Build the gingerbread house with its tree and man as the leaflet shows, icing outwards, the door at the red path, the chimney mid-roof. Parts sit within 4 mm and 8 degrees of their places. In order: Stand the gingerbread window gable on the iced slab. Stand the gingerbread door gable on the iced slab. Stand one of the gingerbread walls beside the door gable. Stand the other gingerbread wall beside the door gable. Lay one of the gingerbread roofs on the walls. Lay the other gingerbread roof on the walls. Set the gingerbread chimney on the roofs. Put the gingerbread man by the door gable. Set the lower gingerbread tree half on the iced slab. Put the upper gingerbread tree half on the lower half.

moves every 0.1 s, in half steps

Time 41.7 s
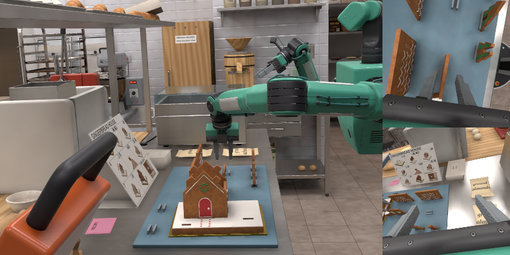C511 R568554787416554489495513599110e654592842 L524614674504594534600499490036e562547571

L503536517
L505524504
L503508499
hold
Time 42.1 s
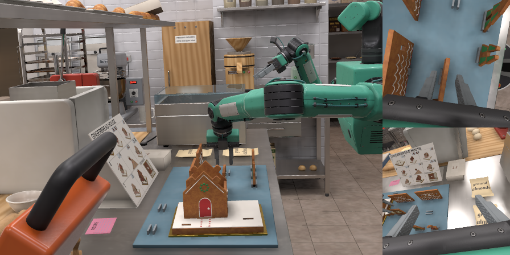C511 R569554787416554489495513599110e654592842 L524619675504594534600500491036e561549573

L501498498
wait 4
L502498496
hold
hold
hold
L502514501
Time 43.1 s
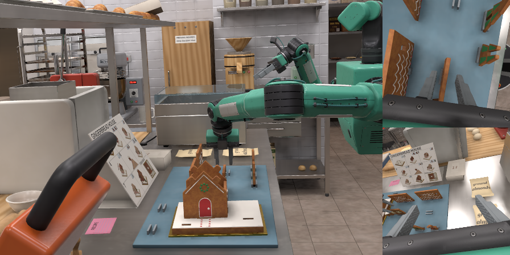C511 R568554787416554489495513599110e654592842 L524618675504594534600500491036e561549573

L502528505
L502532505
L502530505
L503524503
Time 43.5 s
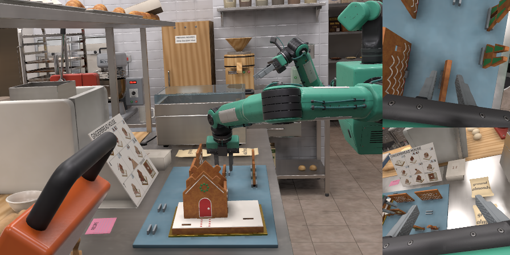C511 R568554787416554489495513599110e654592842 L524625677504594534600500490036e559552575

L502516501
hold
hold
L503498499502500501464
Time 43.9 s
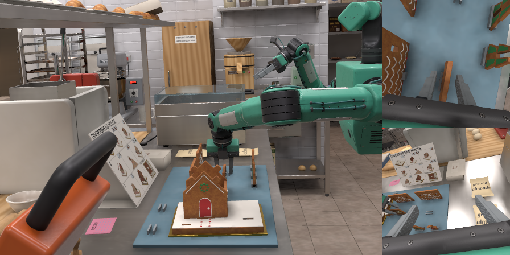C511 R568554787416554489495513599110e654592842 L524628677504594534600500491036e559554575

hold
L502498496500500500500
hold
hold
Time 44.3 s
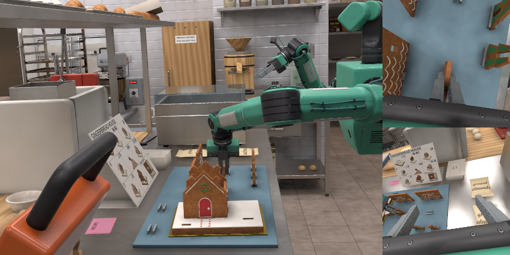C511 R568554787416554489495513599110e654592842 L524628677504594534600500490008e559554575

L503494499
L503490499
L503482499
L501474498
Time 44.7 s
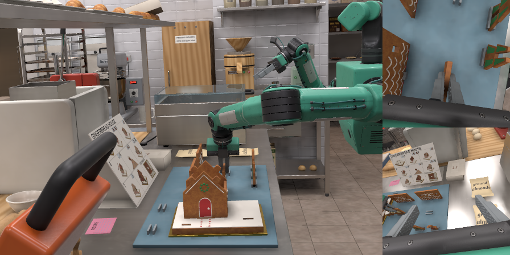C511 R568554787416554489495513599110e654592842 L524626677504594534600500490008e559553575

L502470496
L503470497
L503474499e501482503
L501480498e500484504
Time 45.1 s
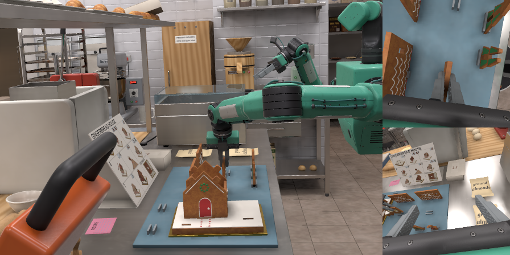C511 R569554787416554489495513599110e654592842 L524620677504594534600500491008e560550575

L501488498e499496502
hold
hold
hold
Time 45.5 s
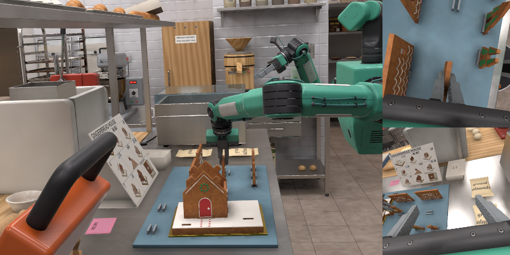C511 R568554787416554489495513599110e654592842 L524619677504594534600500490008e560549575

L500480496500496500500
L497460492500490500500
L494438489500484500500
L493420486500480500500
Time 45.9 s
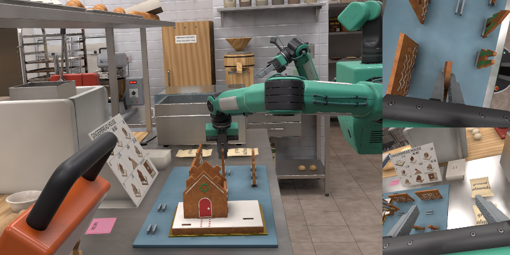C511 R568554787416554489495513599110e654592842 L523611676501594535600500498008e561545573

L489410480500474500500
L486406476500468500500e521450487
L485416476500464500500
L483430475500464500500
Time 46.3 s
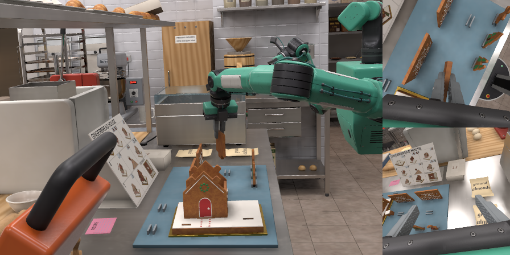C511 R569554787416554489495513599110e654592842 L520591671493594534598499521008e566535570

L481446474500464500500
L481460474499464502500
L483474475499464502500
L483482475500462500500
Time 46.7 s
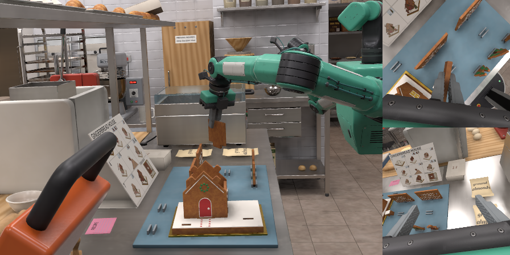C511 R568554787416554489495513599110e654592842 L515582666484594530588500548008e569530568

L484490473500462500500e511482496
L484496473500464500500
L484498473499464502500
L484498473499464502500
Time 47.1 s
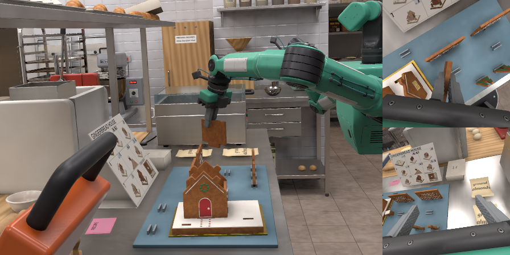C511 R569554787416554489495513599110e654592842 L511581661476594524571500571008e571527567

L484498473500464500500
L482498472500464500500
L482498472499464502500
L484498473499464502500e502486505
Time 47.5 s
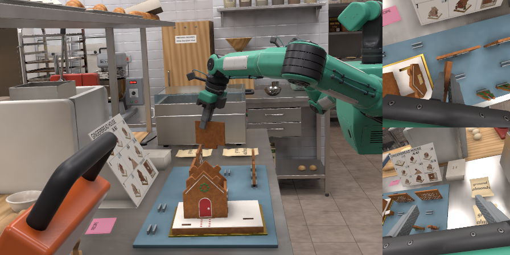C511 R568554787416554489495513599110e654592842 L506581655470594516548500588008e572525566

L484498471500464500500e501486507
L484496471500464500500e501488507
L484498471500464500500
L486498472500462500500
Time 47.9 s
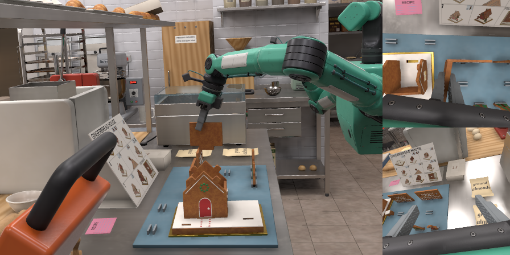C511 R569554787416554489495513599110e654592842 L502581649466594507522500598008e573522567

L486498472500462500500
L484498471499464502500
L484498471499464502500
L484498471500464500500
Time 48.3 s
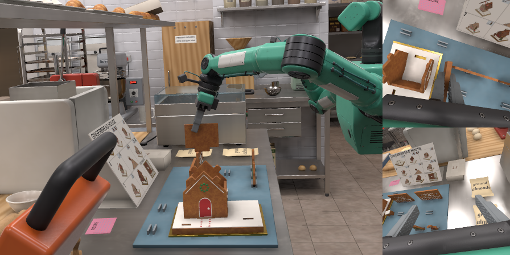C511 R568554787416554489495513599110e654592842 L498581643465594497493500600008e573521569

L487498470500464500500
L487498470500464500500e495488515
L487498470500464500500
L486498472500464500500
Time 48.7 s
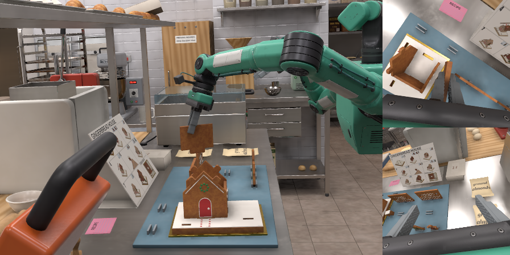C511 R568554787416554489495513599110e654592842 L495581636468594488466500594008e572519572

L487498470500464500500
L489498471500464500500
L489498471500464500500
L489498471500464500500
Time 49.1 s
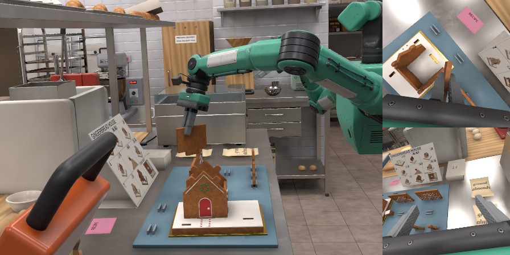C511 R568554787416554489495513599110e654592842 L491581630473594480441500581008e571518574

L489498471500462500500
L488500473499462502500
L488500473499464502500
L489500471500464500500
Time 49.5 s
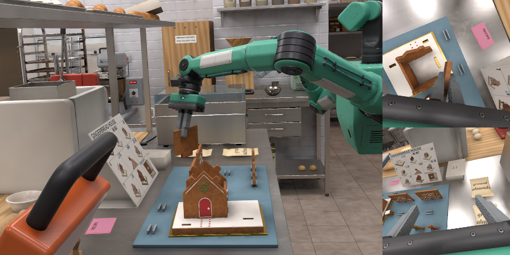C511 R568554787416554489495513599110e654592842 L488582624479594472420500560008e569519577

L491502472500464500500
L491508472500464500500e487504520
L491518472500464500500e485508519
L490528474500464500500e481518518
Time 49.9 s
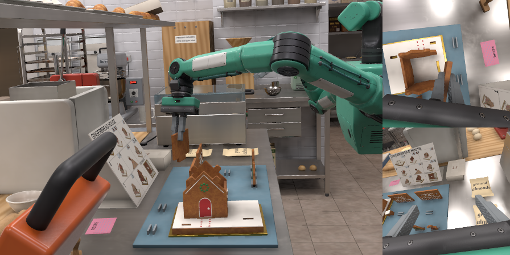C511 R569554787416554489495513599110e654592842 L486584618488594468406500535008e566520580

L490544474500464500500e479526517
L490558474500464500500e476536514
L492576474500466500500e472560503
L493590477499470502500e473568501
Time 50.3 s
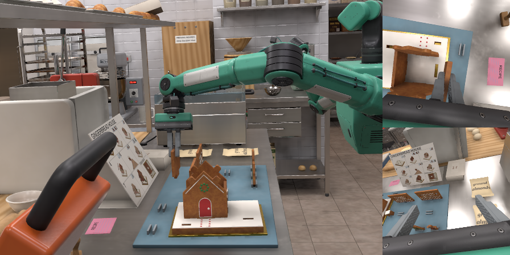C511 R569554787416554489495513599110e654592842 L483597613498594466400501509008e561528582

L494590480501474503500e477558507
L498576484502478501500e482542512
L509558489500484500500e489532504
L517542492500492500500e495522498
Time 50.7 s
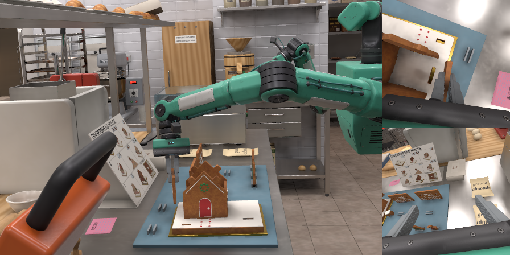C511 R568554787416554489495513599110e654592842 L482615610504594466400501491008e558538582

L520526494
L519514497
L512506499
L506500501500498500500
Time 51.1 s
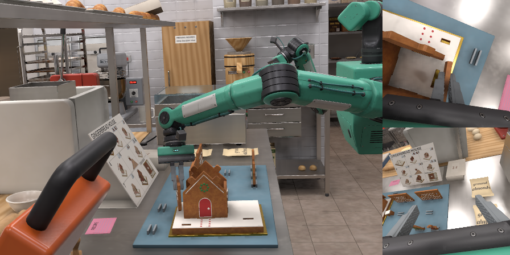C511 R569554787416554489495513599110e654592842 L485619609504594466400501490008e559539580

hold
hold
L503498499502502501500
L504498500502504501500
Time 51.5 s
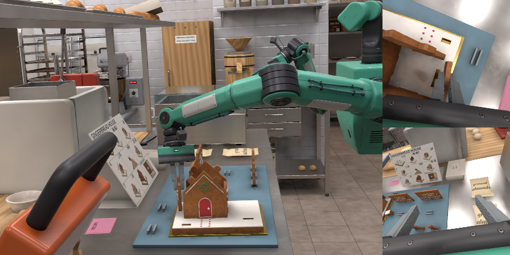C511 R568554787416554489495513599110e654592842 L486619609504594466401501490008e559539580

L509496500500506500500
L512498499500508500500
L512500499500508500500
L508500497500508500500
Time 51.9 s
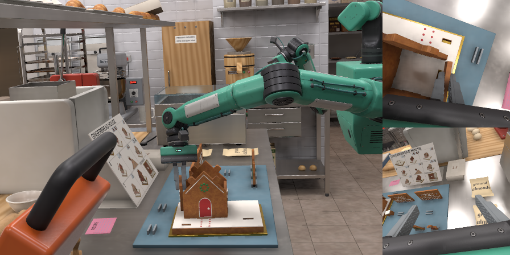C511 R569554787416554489495513599110e654592842 L487620609502594466400501495008e560538578

L508500497500508500500
L509500495500506500500
L509498495502504501500
L508500497502506501500
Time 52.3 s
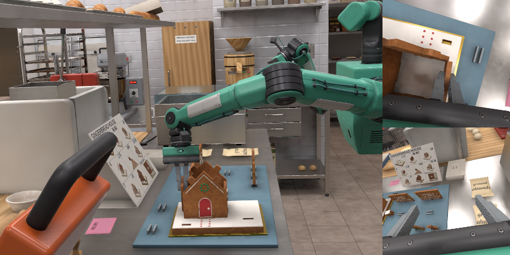C511 R568554787416554489495513599110e654592842 L489620609500594466400500500008e561538576

L510502498500508500500
L509504500500506500500
L509504500500504500500
L505506498
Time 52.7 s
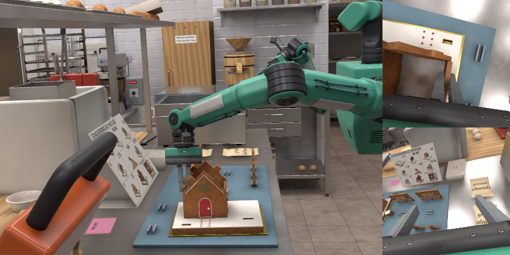C511 R568554787416554489495513599110e654592842 L490621609499594466400500505008e562538575

L503508499
L503510499
L503508499
L503508499
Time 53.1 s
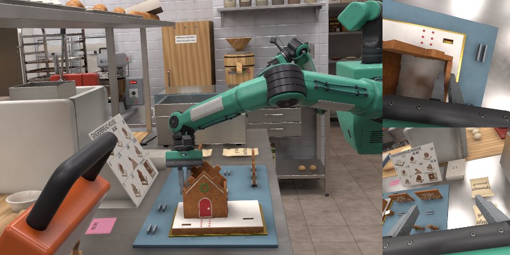C511 R568554787416554489495513599110e654592842 L490623609499594466400501505008e562539575

L503508499
L501506498
L501504498
L503502499
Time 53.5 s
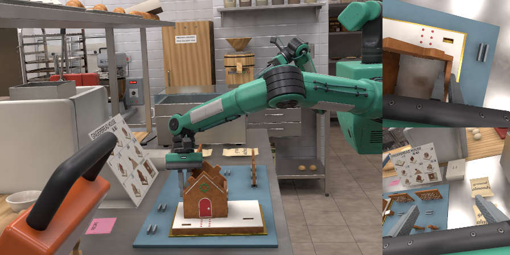C511 R568554787416554489495513599110e654592842 L490625609499594466400501505008e561540575

hold
hold
L503500499500502500511
hold
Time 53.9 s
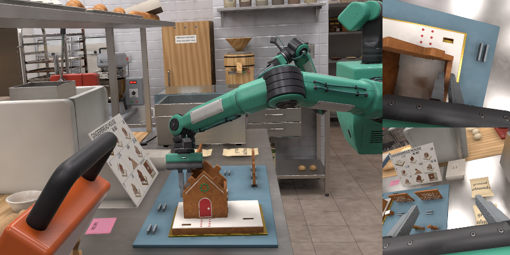C511 R568554787416554489495513599110e654592842 L490625609498594466400500506008e561540575

hold
hold
L503492499
L502480501
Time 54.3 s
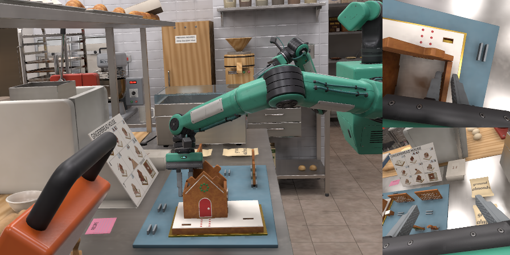C511 R568554787416554489495513599110e654592842 L490624609498594466400501506019e561540575

L502464505
L503448508
L503432512500498500517
L504422515
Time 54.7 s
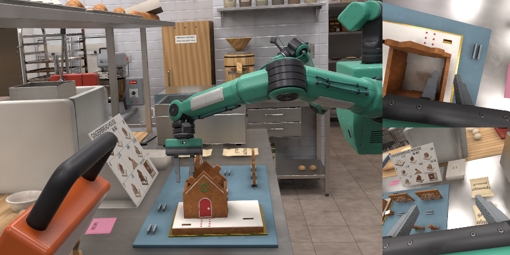C511 R568554787416554489495513599110e654592842 L490612611499594466400500505036e563535575

L504420530497500501500e501462522
L508428556497502501500e491464540
L511446579496502500500e484470556
L513466593494502499500
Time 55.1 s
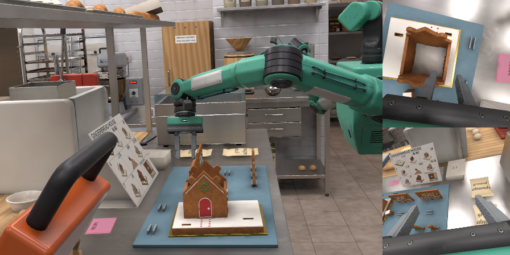C511 R569554787416554489495513599110e654592842 L492598625498593463400500506036e562527582

L511480597494502499500
L512490600496502500500
L512496600495500502500
L513500598495500502500
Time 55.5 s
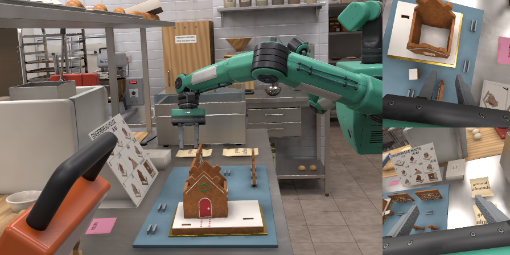C511 R568554787416554489495513599110e654592842 L494596648497591459400500507036e556525599

L513506598496502500500
L512510600494502499500
L513512598493502501500
L511520597495502502500
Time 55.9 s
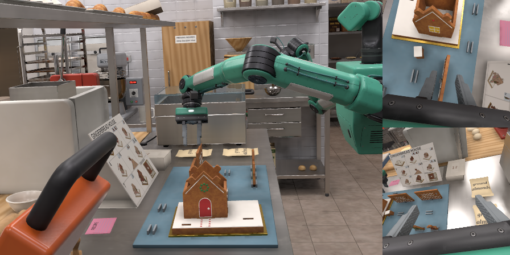C511 R568554787416554489495513599110e654592842 L497599671496589454400500509036e553528619

L511528593496502500500e493528600
L512538591496502500500
L512540582497502503500
L509536568497502501500
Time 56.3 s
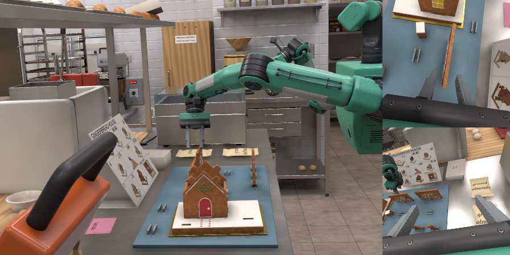C511 R568554787416554489495513599110e654592842 L499607691495587451400500510036e552535640

L506530546
L505530524499500502500
L504522506
L503510499
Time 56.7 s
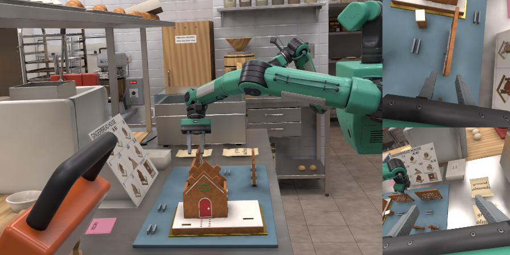C511 R568554787416554489495513599110e654591842 L499613696495587450400500510036e552540648

hold
hold
L502510496
L499524493
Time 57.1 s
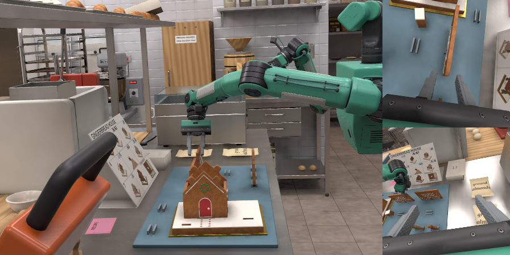C511 R569554787416554489495513599110e654592842 L499615696495587451400500510036e552541648

L498536490
L499540488
L500534489500502500500
L501528492
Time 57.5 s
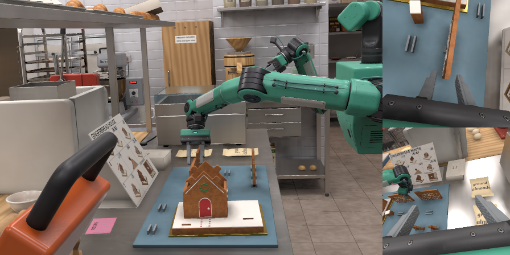C511 R568554787416554489495513599110e654592842 L499624694495587450401500511036e551546647

L502520495500500500500
L502514495
hold
hold
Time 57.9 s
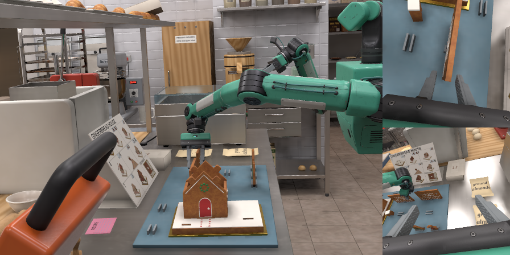C511 R568554787416554489495513599110e654592842 L499627694495587450401500510036e551548647

L502498496500500500464
hold
L503498499
hold
